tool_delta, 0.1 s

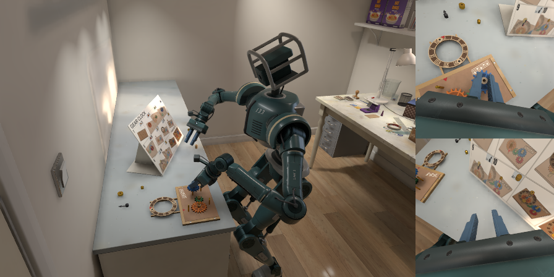R -85 751 1307, -45 74 -50, -75 -1 66, 32. L -47 762 958, -60 75 29, 44 0 90, 14. Base. Camera 836, 1 49 87, 100 -2 0

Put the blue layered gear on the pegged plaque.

R474542478488500512500 L498500502500500500487 B500500500
